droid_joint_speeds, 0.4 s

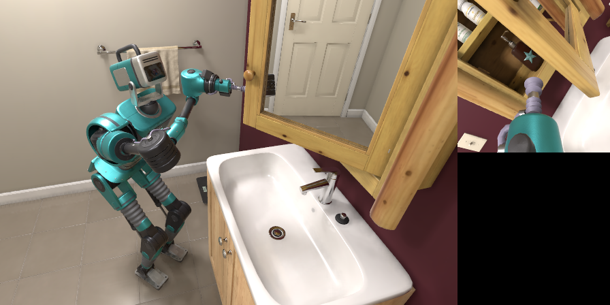R joints 139 15 -77 121 24 -98 120, 461 57 1252, 98 20 0, 17 -80 -58, 40. Torso joints 352. Camera 818 -727 1645, -37 71 -60, 88 48 3

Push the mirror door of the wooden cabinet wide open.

[0.13, -0.36, -0.25, -0.59, -0.06, -0.43, 0.10, 0.00, 0.002]
